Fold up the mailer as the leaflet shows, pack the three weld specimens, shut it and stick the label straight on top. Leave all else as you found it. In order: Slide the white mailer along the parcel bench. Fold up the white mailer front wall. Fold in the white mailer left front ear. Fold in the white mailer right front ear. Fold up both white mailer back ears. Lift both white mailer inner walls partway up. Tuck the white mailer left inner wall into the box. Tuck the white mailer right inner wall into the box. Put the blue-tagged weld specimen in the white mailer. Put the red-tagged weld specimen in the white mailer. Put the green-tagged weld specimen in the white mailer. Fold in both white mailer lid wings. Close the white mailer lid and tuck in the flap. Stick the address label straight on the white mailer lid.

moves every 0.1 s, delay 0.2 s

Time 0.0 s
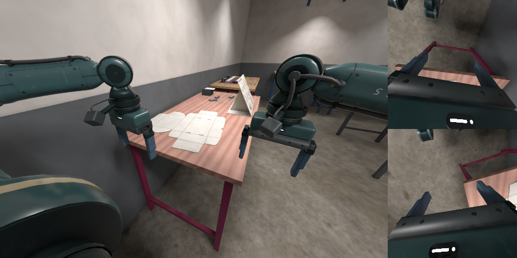C530 R548560312500600501414499551110e600517259 L460562326500600499414500552110e393514296 E531529

hold
R500498500 L500498500
R500493500e500493500 L500493500e500493500
R500486500e500485500 L500486500e500485500
R500480500e500480500 L500480500e500480500
R500476500e499478500 L500475500e501477499
R500475500e499478500 L500475500e501478499
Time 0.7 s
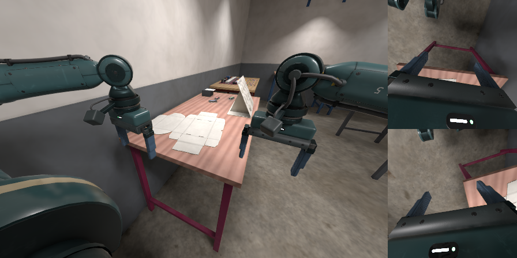C530 R548560312500600501414499551110e600518259 L460561326500600499414500552110e393515296 E531529

R500478500e500480500 L500479500e500480500
R500481500e500480500 L500481500e500480500
R500481500e500480500 L500481500e500480500
R500480500e500481500 L500481500e500481500
R500481500e500481500 L500481500e500481500
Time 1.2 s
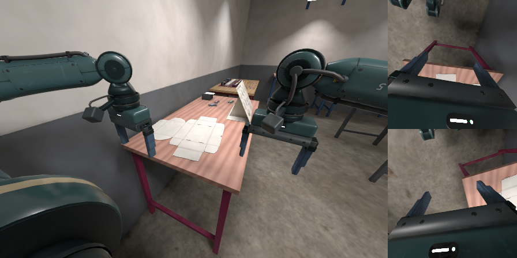C530 R548558312500600501414499551110e600517259 L460560326500600499414500552110e393514295 E531529

R500482500e500481500 L500481500e500481500
R500482500e500481500 L500481500e500481500
R500481500e500481500 L500481500e500481500
R500482500e500482500 L500482500e500482500
R500485500e501483500 L500485500e499484501
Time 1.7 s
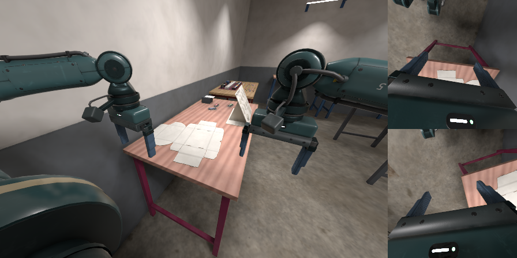C530 R548558312500600501414499551110e600517259 L460560326500600499414500552110e393514295 E531529

R500490500e502486501 L500490500e499487502
hold
hold
hold
hold
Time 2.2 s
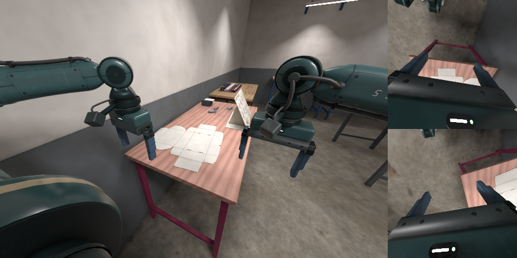C530 R548561312500600501414499551110e600517259 L460562326500600499414500552110e393515296 E531529

hold
hold
L501500502501500499500
L503501507503501498500
L505502513506502496500e498503499
L507503519508503494500e497505498
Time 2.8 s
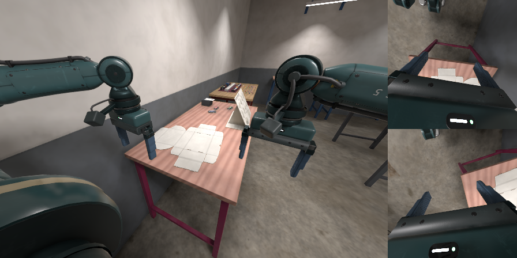C530 R548560312500600501414499551110e600517259 L461562327500600500414500552110e392515296 E531529

L509502524511504492500e496508498
L512500530515505490500e496510499
L514498536518507489500e495512499
L515495540520509489500e495513500
L517491542523511489500e495516501
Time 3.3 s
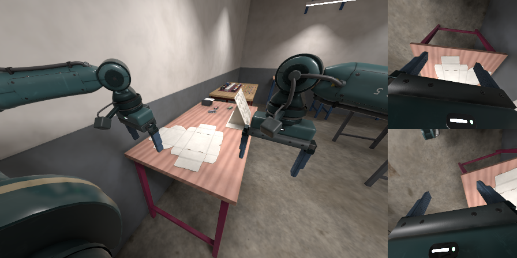C530 R548560312500600501414499551110e600517259 L465563338514598517418501557110e391518296 E531529

L519486543527512490500e496517502
L522481543530514490500e496518502
L524475540533516491500e497519503
L527469535536518493500e499518505
L530465527538520495500e500517506
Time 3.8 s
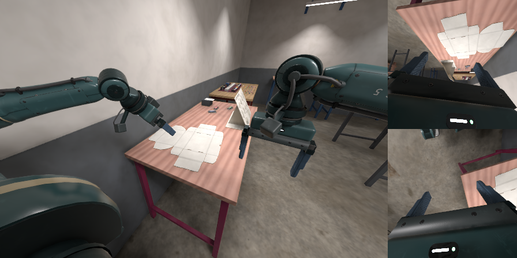C530 R548560312500600501414499551110e600517259 L474558359537579549430489570110e389527297 E531529

L531462517540521497500e502516507
L532463508543521500500e502514507
L531468498544521504500e503512508
L528473491545519509500e503512509
L523474488548516513500e504510509
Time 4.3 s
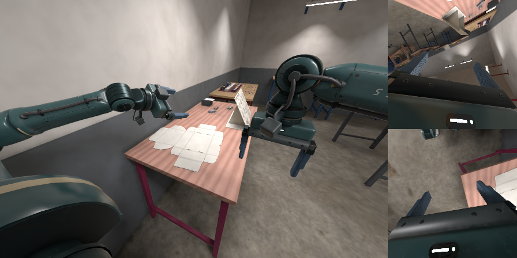C530 R548560312500600501414499551110e600517259 L490540374566530569454444569110e389537300 E531529

L519477486550514515500e503508507
L518483483550513517500e505507508
L519490480549512518500
L519496478548511517500
L518503476546511517500e507505509
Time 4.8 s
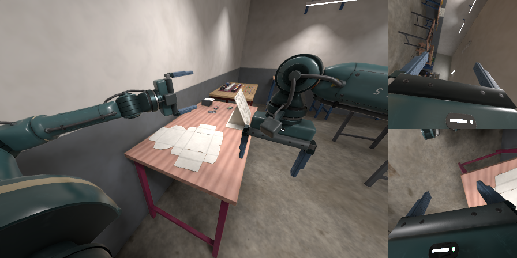C530 R548560312500600501414499551110e600517259 L503526368586491550487401504110e391541304 E531529

Re499499500 L517510476544511517500e506499508
L514515478541511516500e505498507
Re499500500 L513519477543512517500e506498507
L510522482536510515500e505499506
Re499500500 L507521486529509513500e504498505
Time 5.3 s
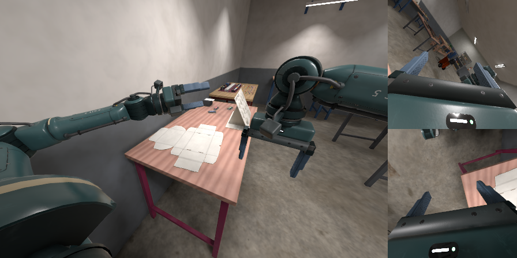C530 R548561312500600501414499551110e600518259 L513529354598490517507438422110e394544309 E531529

L504521489525509512500e505498505
L502518492522508510500e504498504
L501516495517506508500e503498503
Re500501500 L500512496512504506500e502497502
L500508498508503504500
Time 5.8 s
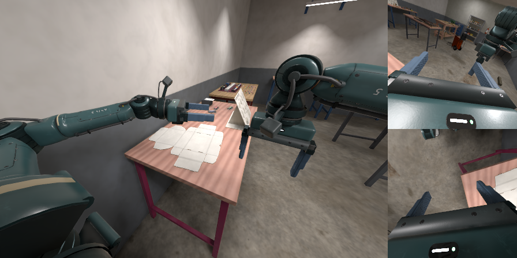C530 R548560312500600501414499551110e600517259 L516539347600508499500488401110e396543312 E531529

L500503499
L500501500501500501500
hold
hold
hold
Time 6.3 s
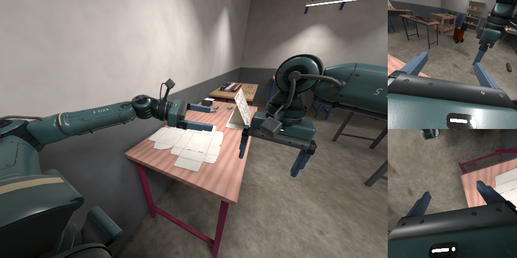C530 R548560312500600501414499551110e600517259 L516543346599516495494505400110e397542312 E531529

R517501487
R534502474
R545502467
R547502465
R544502466
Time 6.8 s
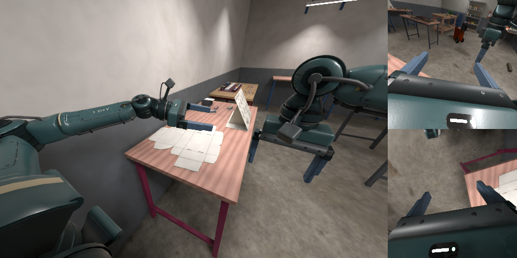C530 R555560307500600501414499551110e607518253 L516543346599516496495505400110e397542312 E531529

R538501470
R522501483e512502477
R507500495
hold
L500500500
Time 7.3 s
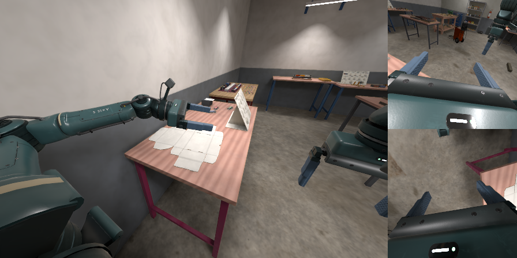C530 R576561291499600501414499551110e622522233 L516543346599516496495505400110e397542312 E531529

R500500500
B500499501
B501497503
B503495506
B504493508
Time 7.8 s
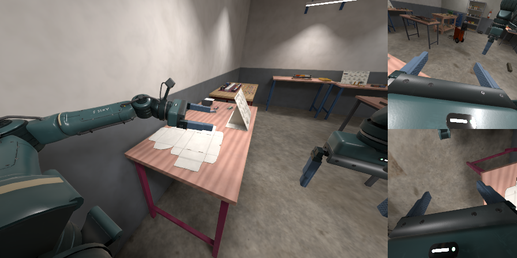C530 R576561291500600501414499551110e622522233 L516543346599516496495505400110e397542312 E531529

B504491511
B505489513
B506488515
B507486517
B508484520
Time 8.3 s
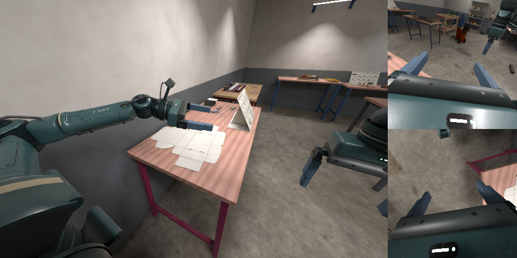C530 R576561291500600501414499551110e623522233 L516543346599516496495505400110e397542311 E531529

B509481522
B510480524
B511478526
B512477528
B513476529
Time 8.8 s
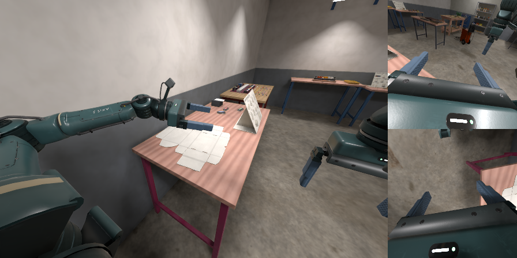C530 R576561291500600501414499551110e622522233 L516543346599516496495505400110e397542312 E531529

B514474531
B514472534
B515471535
B516470537
B516469538
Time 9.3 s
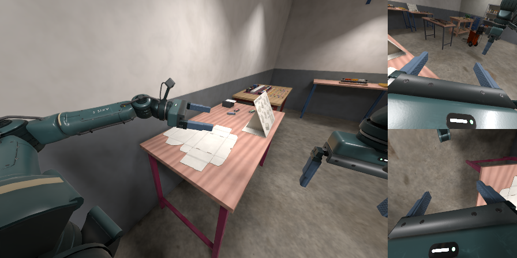C530 R576561291500600501414499551110e622522233 L516543346599516496495505400110e397542312 E531529

B517467539
B517466540
B518465542
B519465543
B519464544
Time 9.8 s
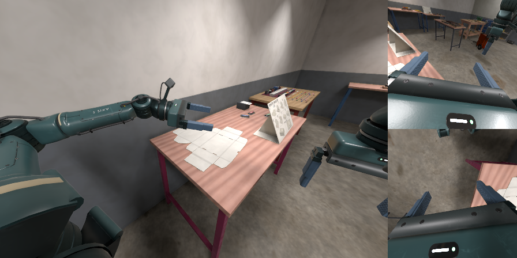C530 R576561291500600501414499551110e622522233 L516543346599516496495505400110e397542312 E531529

B519463545
B520463546
B520462546
B521461547
B521461547
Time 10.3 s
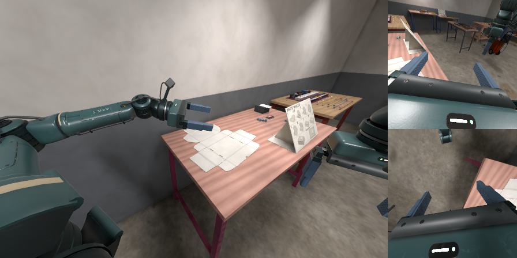C530 R576561291500600501414499551110e622522233 L516543346599516496495505400110e397542312 E531529

B521461548
B520461548
B520461548
B521461547
B521461547
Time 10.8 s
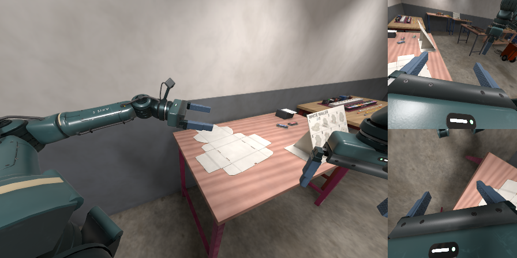C530 R576561291500600501414499551110e622522233 L516543346599516496495505400110e397542312 E531529

B521462547
B520462547
B520462546
B520462545
B519463544
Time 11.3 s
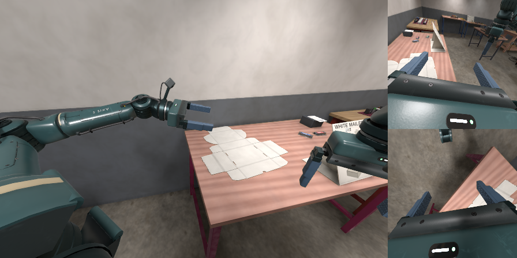C530 R576561291500600501414499551110e622522233 L516543346599516496495505400110e397542312 E531529

B519464544
B518466543
B518466542
B517467540
B517468538
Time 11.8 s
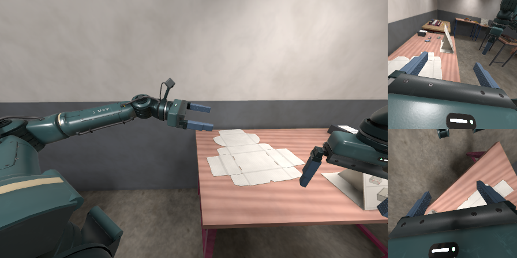C530 R576561291500600501414499551110e624522235 L516543346599516496495505400110e397542310 E531529

B516469537
B515470536
B515472535
B514473533
B513474531
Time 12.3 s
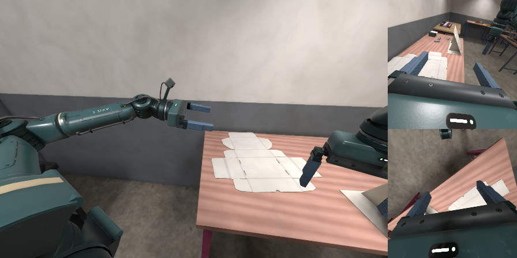C530 R576561291500600501414499551110e622522233 L516543346599516496495505400110e397542312 E531529

B512476529
B512477527
B511479525
B510481523
B508483521
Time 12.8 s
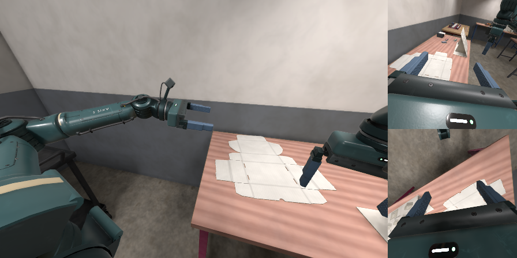C530 R576561291500600501414499551110e623522234 L516543346599516496495505400110e397542311 E531529

B507484519
B507486517
B506488514
B505490512
B504492510
